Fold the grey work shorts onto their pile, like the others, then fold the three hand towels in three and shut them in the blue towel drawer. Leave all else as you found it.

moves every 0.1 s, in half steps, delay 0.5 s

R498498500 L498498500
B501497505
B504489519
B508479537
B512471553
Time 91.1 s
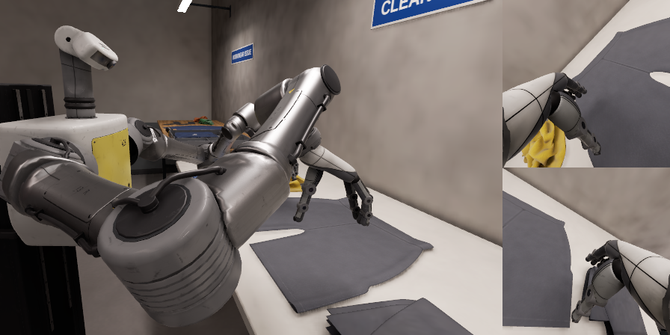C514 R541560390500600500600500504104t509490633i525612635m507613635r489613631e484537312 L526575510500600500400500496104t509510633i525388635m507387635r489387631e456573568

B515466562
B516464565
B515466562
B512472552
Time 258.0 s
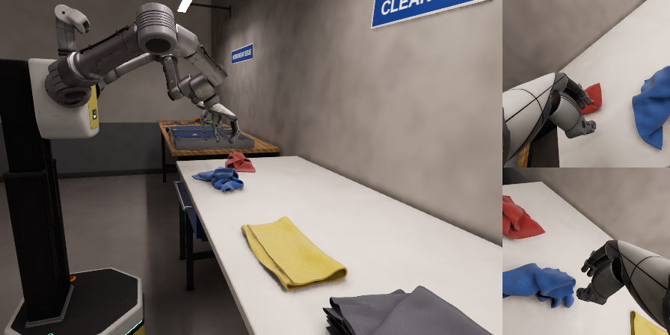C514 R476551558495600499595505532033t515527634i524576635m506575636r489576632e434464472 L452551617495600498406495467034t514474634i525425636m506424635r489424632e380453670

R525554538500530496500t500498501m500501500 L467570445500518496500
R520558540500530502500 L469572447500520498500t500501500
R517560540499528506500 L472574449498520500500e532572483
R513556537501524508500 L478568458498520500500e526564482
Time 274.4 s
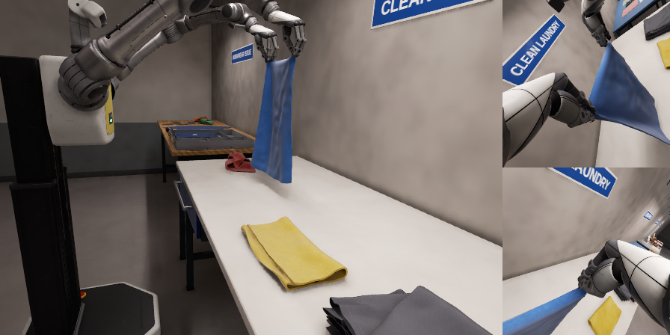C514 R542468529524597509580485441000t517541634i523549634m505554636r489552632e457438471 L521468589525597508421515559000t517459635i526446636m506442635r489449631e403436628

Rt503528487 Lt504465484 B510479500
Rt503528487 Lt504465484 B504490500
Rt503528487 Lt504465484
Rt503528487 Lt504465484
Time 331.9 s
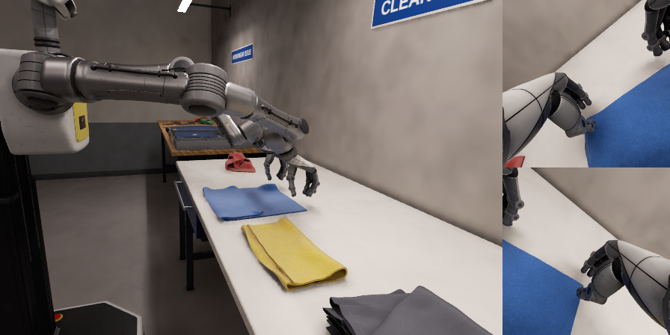C514 R547588506500600500594500534032t515527634i525574635m506575635r489575631e472503435 L528588551500600500406500466032t515473634i525425635m507425635r489425631e431489565

R496510504 L496512504e495546514
R496504502
L496500500
hold
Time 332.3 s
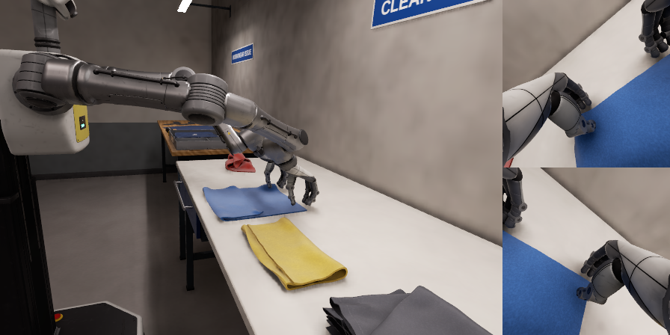C514 R547597506500600500594500534032t515527634i525574635m506575635r489575631e472509437 L529597550500600500406500467032t515473634i525425635m507425635r489425631e432498565

Rt500499500
Rt500502500i500499500m500499500r500498500 Lt500499500i500502500m500501500r500502500
R494504499t501505500i500496500m500496500r500495500 L494502499t501496500i500505500m500505500r500505500
R492504499r500495500 Lr500505500
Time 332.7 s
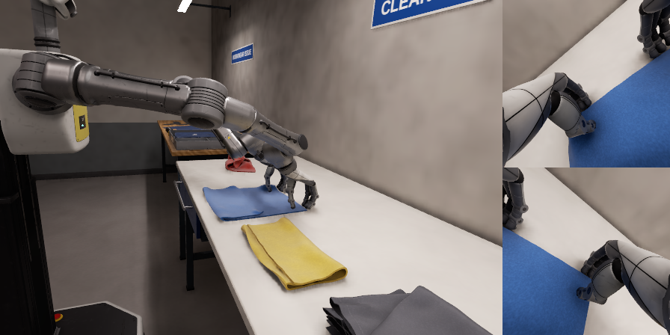C514 R547599506500600500594500534032t515527634i525574635m506575635r489575631e471511438 L529599550500600500406500466032t515473634i525425635m507425635r489425631e431505569

R492506499t501505500i500496500m500496500r500495500 L492504499i500505500m500505500r500505500
R494508499t501505500i500496500m500496500r500495500 L494506501t500497500i500505500m500505500r500505500
R492508499i500496500m500496500r500495500 L494506501t500497500i500505500m500505500r500505500
Rt501505500i500495500m500496500r500495500 L494506499i500505500m500505500r500505500
R494508499t501505500i500495500m500496500r500495500 L492506499t500497500i500505500m500505500r500505500
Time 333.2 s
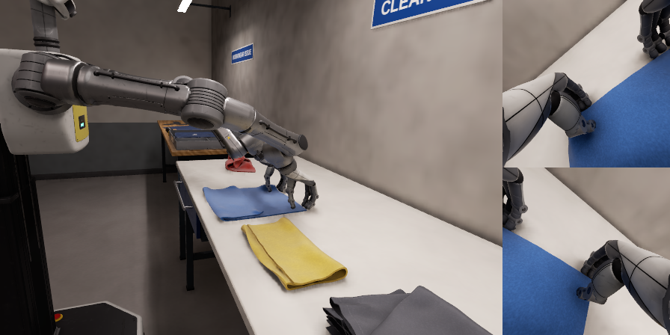C514 R547599506500600500594500534029t515528634i525573635m506574635r489573631e471511438 L529600549500600500406500467029t515472634i525427635m507426635r489427631e431505570

R494508499t501505500i500495500m500496500r500494500 Lt500497501i500506500m500505500r500505500
R492508497t501505500i500495500m500496500r500494500 L494506499i500506500m500505500r500505500
Rt501505500i500495500m500496500r500494500 L494506499t500497501i500506500m500505500r500506500
R494508499t501505500i500495500m500496500r500494500 L492506499t501495500i500506500m500505500r500506500
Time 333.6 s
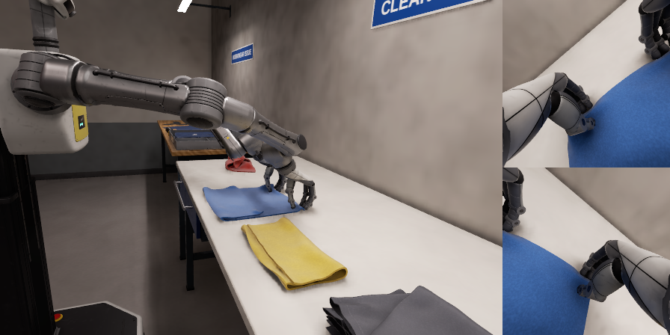C514 R546599506500600500594500534019t516533634i525568635m506568635r489566632e471511437 L528600549500600501406500467019t515468634i525434636m507433635r489434631e431505570

R494508499i500494500m500495500r500494500 Lt501494500i500507499m500505500r500506500
Rt500501499i500494499m500495500 Lt501494500m500506500r500505500
Ri500493498m500495500 Lt500498499m499504499
Ri499498499m500494499 Lt502486495i497510496m499506497
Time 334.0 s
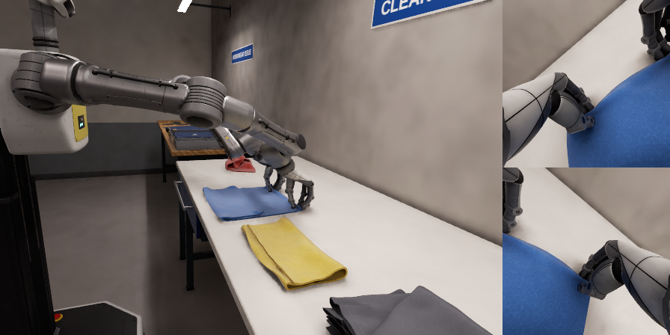C514 R545599505500600500594500533010t516537635i525562636m506563635r489559632e471510437 L527600549500600500406500467009t516465634i525440636m507439635r489440632e431505570

Rm500494500 Lt503474490i496516493m499509495
Ri499498499m500498499 Lt504465485i495519491m499511494
Rt501513496i498492497m500497497 Lt504465485
Rt503525491i497485494m500494495 Lt504466486i493515493
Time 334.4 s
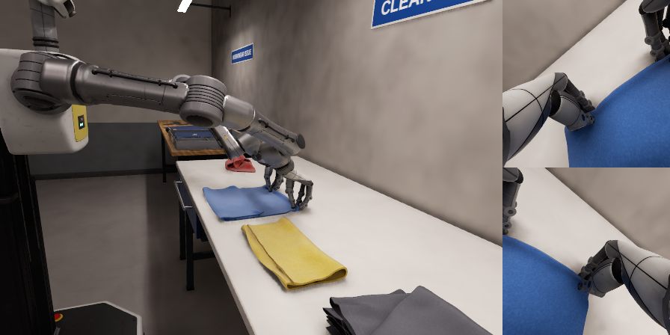C514 R545599505500600500594500533004t516538635i525557636m506559636r489552632e472510436 L527599549500600500406500467002t516462635i526444636m507443637r489447632e431504571

Rt504532487i496481492m499490495 Lt504468486i494518491
Rt504531487m499490495 L496508502t504468486i495519491
Rt504530487 Lt504468486
Rt504531487 Lt504468486
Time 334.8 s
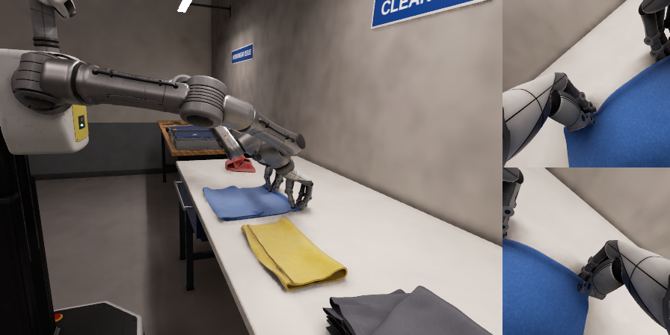C514 R545599505500600500594500533003t516537635i525557636m506555636r489552632e472510436 L527600549500600500406500467000t516462635i528449635m507445636r489448632e431504571

Rt504531487 Lt504468486
Rt504531487i499481492m499489495 Lt504468486
R494504497t504531487 L496504500t504468486
R490498497t504531487 L494498499t504468486
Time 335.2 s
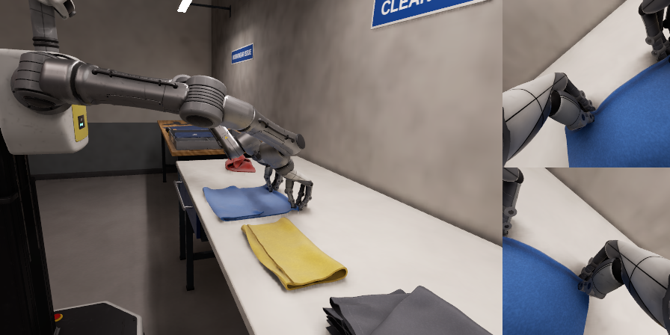C514 R545599505500600500594500534001t517539634i522555636m506557636r489552632e472510436 L527600549500600500406501467000t517460635i527446636m506445636r489448632e430504571

R486488495t504532486i498481491 L490488499t504468486
R480476494t504532486i498480491m499488494 L486476497t504469486
R474466494t504532486 L482464496t504469486
R470460493t504532486e501464488 L476460496t504469486
R469460491t504532486 L472462493t504468486e497464508
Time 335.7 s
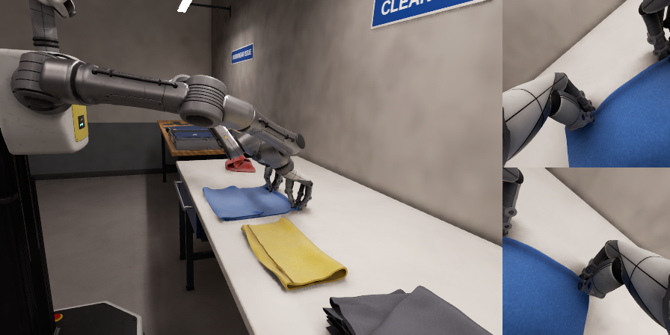C514 R545599505500600501594500534001t517539634i522555636m507557636r489552632e472509436 L527599549500600500406500467000t517460635i526446636m506445636r489448632e430504571

R469464489t504532486 L470464493t504469486
R467468491t504532486 L469466491t504469486
R467466491t504532486 L467468491t504469486
R463466491t504532486 L463468489t504468486
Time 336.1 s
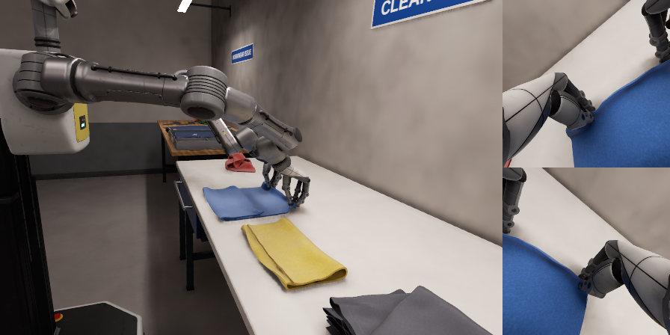C514 R541595504500600500594500533001t517539634i524555636m508557636r489552632e472504432 L524595548500600501406501467000t517460635i526445636m506445636r489448632e430499574

R463468489t504532486 L461468490t504468486
R463470489t504532486 L461470488t504469486e491466507
R463470489t504532486 L461472488t504469486
R463472489t504532486 L461474488t504469486
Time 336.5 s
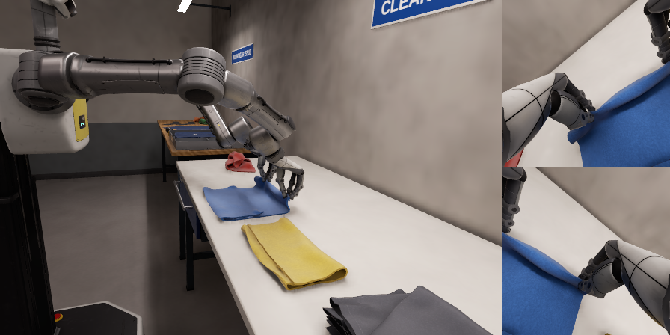C514 R535588502501600500594499533001t517539634i524555636m508557636r489552632e471495428 L519588546501600501406501467000t517460635i526445636m506445636r489449632e429491578

R461474490t504532486 L463472491t504469486
R461474490t504532486 L461474490t504469486
R461476488t504532486 L461478490t504469486
R463480489t504532486 L463480489t504469486
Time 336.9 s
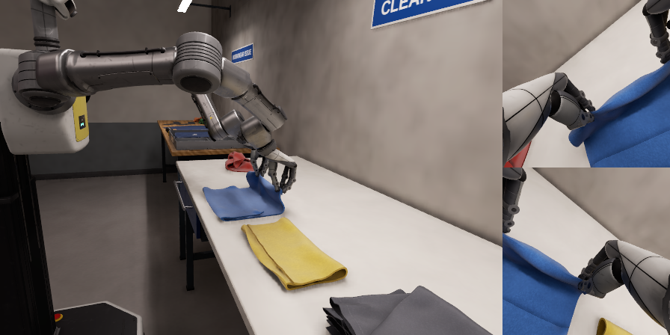C514 R528581499501600500594499533001t517539634i524555636m508557636r489552632e470489422 L511581543501600500406501467000t517460635i526445636m506445636r489449632e427483581

R467482491t504532486 L469482489t504469486e496484500
R476488496t504532486 L477488492t504469486e498486496
R484492497t504532486 L484494497t504469486
Rt504532486 L492496501500500502500t504469486
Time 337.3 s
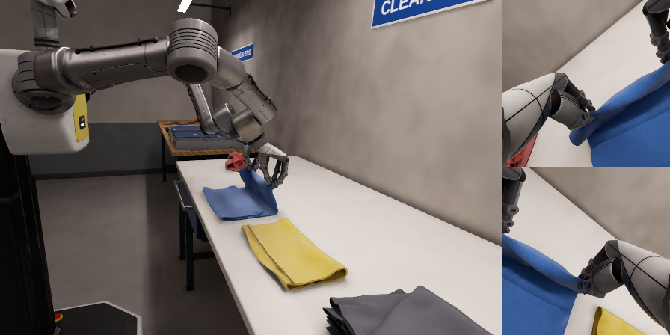C514 R521576496501600500594499533001t517539634i524555636m508557636r489552632e468483417 L504576541501600500406501466000t517460635i526445636m506445636r489449632e424477584

Rt504532486 L496498502t504469486
Rt504532486 Lt504469486
R496498502t504532486 Lt504469486
Rt504532486 Lt504469486
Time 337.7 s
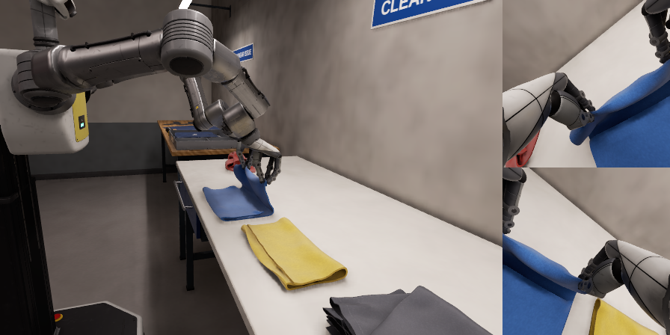C514 R515573495500600500594500533001t517539634i524555636m508557636r489552632e467480413 L498573538501600500406501467000t517460635i526445636m506445636r489449632e423473585

Rt504532486 Lt504469486
Rt504532486 Lt504469486
Rt504532486 Lt504469486
R496498502t504532486 Lt504469486
Rt504532486 Lt504469486
Rt504532486 Lt504469486
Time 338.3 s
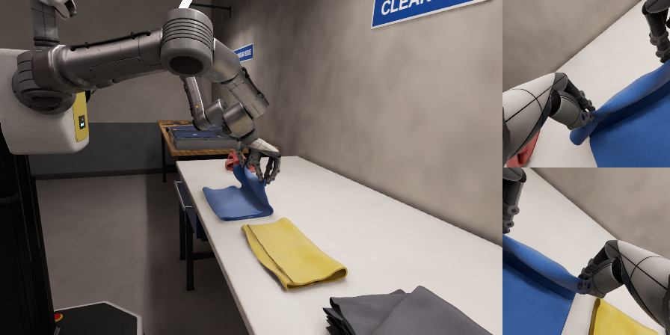C514 R515573494500600500594500533001t517539634i524555636m508557636r489552632e467480413 L498573539500600500406500467000t517460635i526445636m506445636r489449632e423472585

Rt504532486 Lt504469486
Rt504532486 Lt504469486
Rt504532486 Lt504469486
Rt504532486 Lt504469486
Rt504532486 Lt504469486
Rt504532486 Lt504469486
Rt504532486 Lt504469486
Rt504532486 Lt504469486
Rt504532486 Lt504469486
Rt504532486 Lt504469486
Rt504532486 Lt504469486
Rt504532486 Lt504469486
Rt504532486 Lt504469486
Rt504532486 Lt504469486
Rt504532486 Lt504469486
Rt504532486 Lt504469486
Rt504532486 Lt504469486
Rt504532486 Lt504469486
Rt504532486 Lt504469486
Rt504532486 Lt504469486
Rt504532486 Lt504469486
Rt504532486 Lt504469486
Rt504532486 Lt504469486
Rt504532486 Lt504469486
Rt504532486 Lt504469486
Rt504532486 Lt504469486
Rt504532486 Lt504469486
Rt504532486 Lt504469486
Rt504532486 Lt504469486
Rt504532486 Lt504469486
Rt504532486 Lt504469486
Rt504532486 Lt504469486
Rt504532486 Lt504469486
Rt504532486 Lt504469486
Rt504532486 Lt504469486
Rt504532486 Lt504469486
Rt504532486 Lt504469486
Rt504532486 Lt504469486
Rt504532486 Lt504469486
Rt504532486 Lt504469486
Rt504532486 Lt504469486
Rt504532486 Lt504469486
Rt504532486 Lt504469486
Rt504532486 Lt504469486
Rt504532486 Lt504469486
Rt504532486 Lt504469486
Rt504532486 Lt504469486
Rt504532486 Lt504469486
Rt504532486 Lt504469486
Rt504532486 Lt504469486
R494500501t504532486 L494500499t504469486
R490504499t504532486 L490504499t504469486
R480510496t504532486 L482510496t504469486
R473514492t504532486 L474516494t504469486
R467520489t504532486 L467522491t504469486
R463524489t504532486 L465524489t504469486
R461526490t504532486 L463528489t504469486
R461526490t504532486 L463528489t504469486e504520500
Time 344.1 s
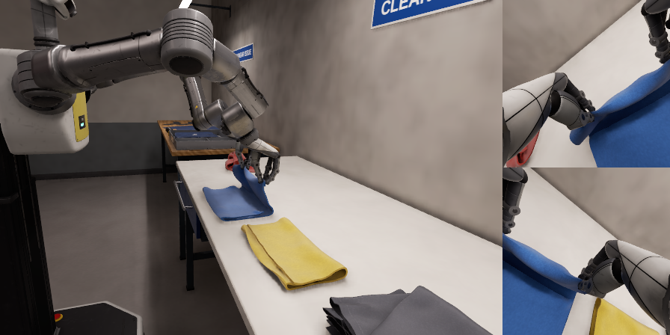C514 R514574494500600500594500534001t517539634i524555636m508557636r489552632e467480413 L497574538500600500406500467000t517460635i526445636m506445636r489449632e423472585

R461528488t504532486 L461528490t504469486e504520500
R461528488t504532486 L461528488t504469486e506522497
R461528488t504532486 L463528491t504469486e506524499
R461530488t504532486 L463530489t504469486e506526499
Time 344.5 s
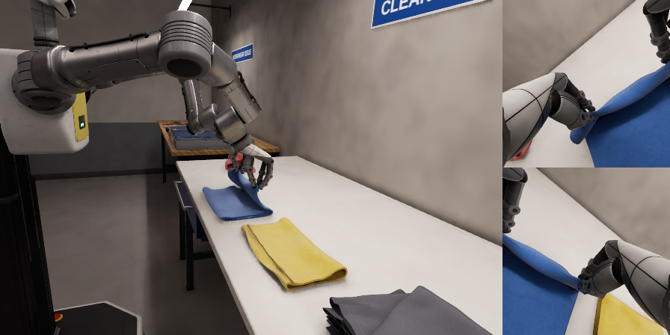C514 R508578492500600500594500533001t517539634i524555636m508557636r489552632e466482410 L492578536500600501406500467000t517460635i526445636m506445636r489449632e423475586

R463528489t504532486 L463530491t504469486e504526502
R463528489t504532486 L463530491t504469486e504526500
R467526491t504532486 L467528491t504469486
R470524493t504532486 L471524491t504469486
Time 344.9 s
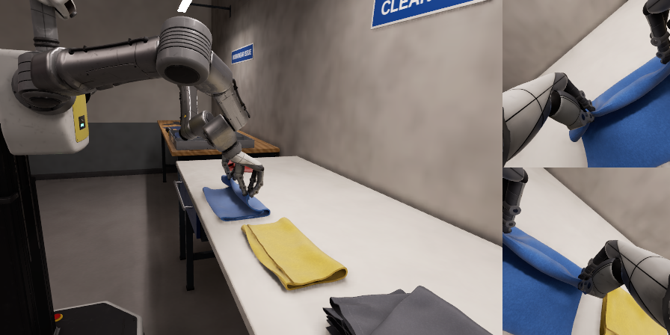C514 R500584490500600500594500533001t517539634i524555636m508557636r489552632e466485408 L484584534500600501406500466000t517460635i526445636m506445636r489449632e424479586

R478518494t504532486 L478516494t504469486
R486510497t504532486 L484510497t504469486
R490504499t504532486 Lt504469486
Rt504532486 Lt504469486
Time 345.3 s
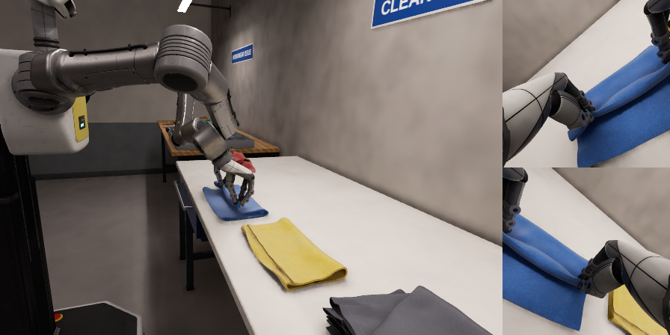C514 R493591487500600500594500533001t517539634i524555636m508557636r489552632e466489407 L477591531500600500406500467000t517460635i526445636m506445636r489449632e424484586

Rt504532486 Lt504469486
Rt504532486 Lt504469486
Rt504532486 Lt504469486
Rt504532486 Lt504469486
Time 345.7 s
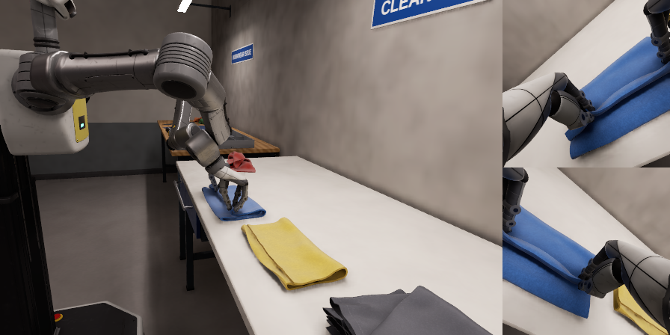C514 R489595485500600500594500533001t517539634i524555636m508557636r489552632e466492406 L473595530500600500406500467000t517460635i526445636m506445636r489449632e425488586

Rt504532486 Lt504469486
Rt504532486 L500500500t504469486
Rt504532486 Lt504469486
Rt504532486 Lt504469486
Rt504532486 Lt504469486
Rt504532486 Lt504469486
Rt503529488i497483493m498490495r500501500 Lt503471488i495517493m500508496r500498500
Rt501514495i500497498m498501498r500508500 Lt501487494i498501499m501497498r500489501
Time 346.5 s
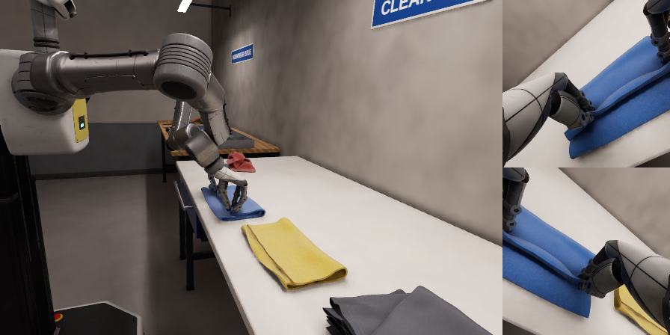C514 R488595485500600500594500533001t517539634i524555636m508557636r489552632e466492406 L473595529500600500406500467000t517460635i526445636m506445636r489449632e425488586

Rt499494499i500514500m499509498r500519501 Lt498507499i501488500m500486500r500477502
Rt498486500i498522501m499514499r500521501 Lt497516500i503481499m500481500r500479500
Rt497484500i499520499m499514499r500512500 Lt497518501i501481499m500482500r500486499
Rt498490500m500511500r500508499 Lt498511500i500489499m500490500r500495498
Rt500497500i500504499 Lt500503500m500497500
hold
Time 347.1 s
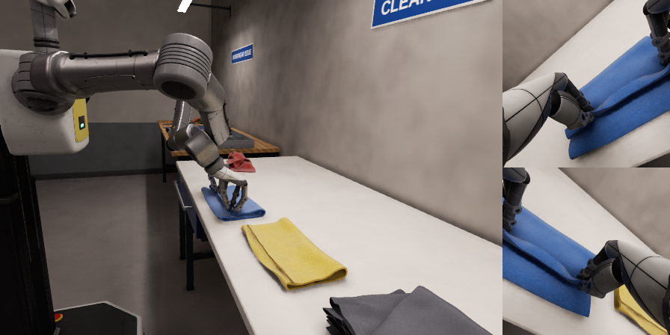C514 R488595485500600500594500533002t517539634i526554636m507559636r489557632e466492406 L473595529500600500406500467001t517459634i523442637m507443635r489442632e425488586

Rt500501500 Lt500499500i500501500
hold
hold
hold
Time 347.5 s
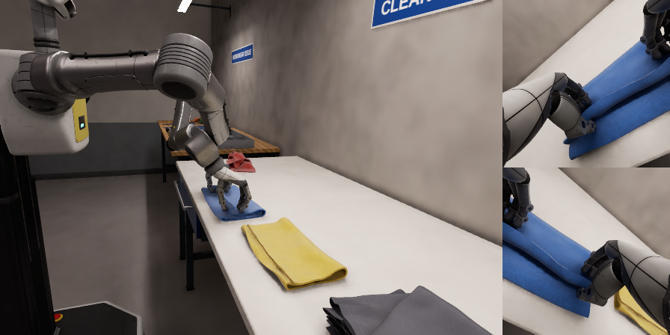C514 R488595485500600500594500533035t514524634i525576636m506575635r489575632e466492406 L473595529500600500406500467037t514476634i525423635m506423635r489424632e425488586

L496498502
R496498500500500502500 L494498503
R494498499500500504500 L491498505498500504500
R490498499497500506500 L489498507497500506500
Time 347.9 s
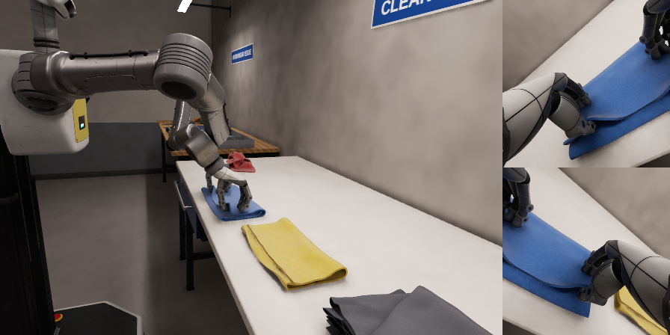C514 R488595485500600500594500533035t514525634i525576635m507576635r489577632e466492406 L473595529500600500406500467035t514475634i525424635m506424635r489423631e425488586

R486498499497500508500 L485498507497500508500
R484498497497500508500 L481498508497500508500
R484498495497500506500 L479498508497500506500
R482496494497500506500 L479498508497500506500e495492508
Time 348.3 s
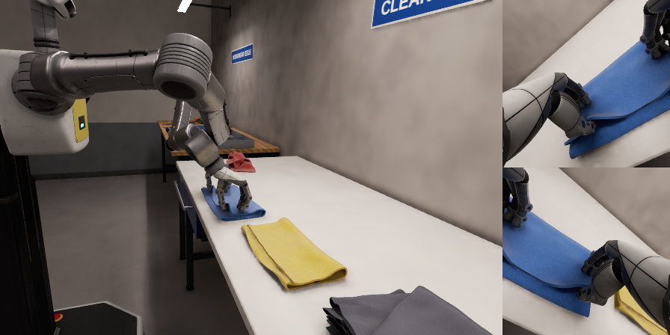C514 R488595485499600500594501533035t514525634i525576635m507576635r489577632e466492406 L472595530499600500406500467035t514475634i525424635m506424635r489423631e425488586

R482496496497500506500e501492506 L479498508497500506500e498490502
R482498496e501492506 L479498506497500506500e498492504
R482498496498500504500e502496504 L479498506e495498510
R480498496497500506500 L479498508499500506500
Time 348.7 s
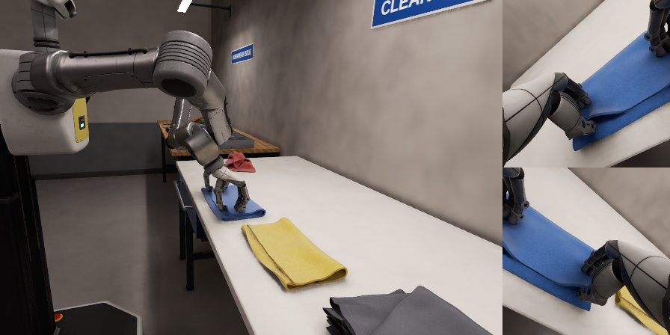C514 R486595484494600498594506533035t514525634i525576635m507576635r489577632e466491406 L469595531494600498406494467035t514475634i525424635m506424635r489423631e424487588

R482496496497500506500 L479496508499500506500
R482498494497500506500 L479496506497500506500
R482498494497500506500 L478498504497500506500
R482496496 L478498504
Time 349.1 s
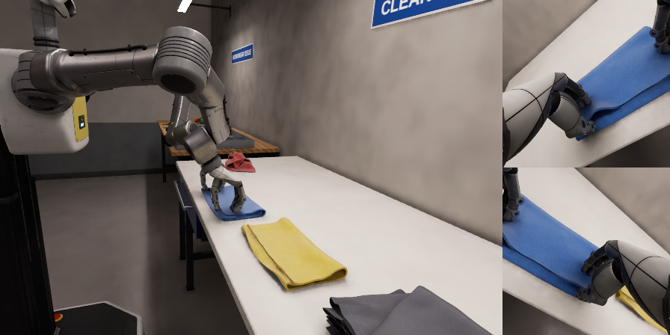C514 R482595483491600497594510533035t514525634i525576635m507576635r489577632e466490406 L465595532490599497406490467035t514475634i525424635m506424635r489423631e423485590

R482496496500500504500 L477496506500500504500
R480496494497500506500 L477496506497500506500
R480498494497500506500 L478498504497500506500
R482498494497500506500 L478498502497500506500
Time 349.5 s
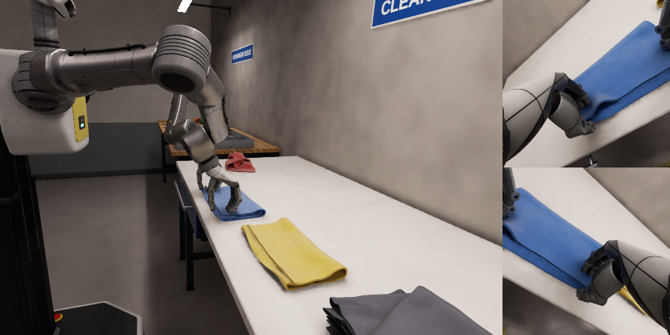C514 R479595482487599495593514533035t514525634i525576635m507576635r489577632e466489406 L461595533487599495407486467035t514475634i525424635m506424635r489423631e422484592

R482498496 L480498502
R484496497498500504500 L482496502500500504500
R486496497500500504500 L484498503500500504500
R490496499500500504500 L488498501
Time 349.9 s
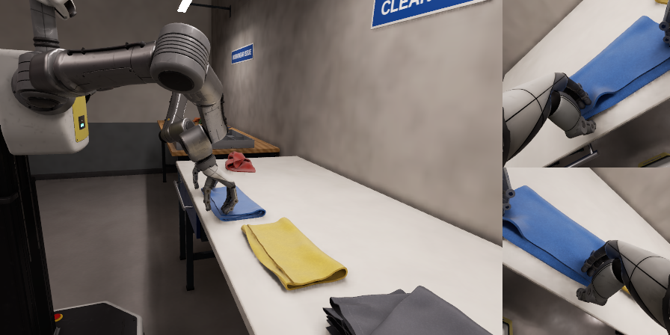C514 R475594481483598494593518533035t514525634i525576635m507576635r489577632e465488405 L457594534483598494407482467035t514475634i525424635m506424635r489423631e421483594

R492494499 L492494501500500502500
R494486499 L494486501e498484500
R494472499 L494472503e494472501
R494452499 L492454503e490458501
